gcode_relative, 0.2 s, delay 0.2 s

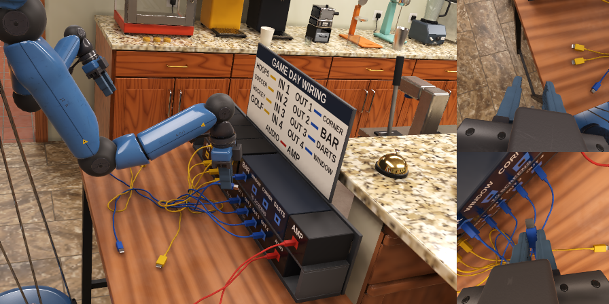R 589 -232 984, 22 -3 -98, -51 -86 -9, 14. L 383 440 992, 52 -29 -81, -46 -89 2, 34. Base. Camera 79 -1300 1662, 38 81 -44, 92 -36 14

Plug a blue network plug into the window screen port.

T1 G91 G1 X10.0 Y5.6 Z-0.2 A-1.4 B0.2 C8.1 S0.0
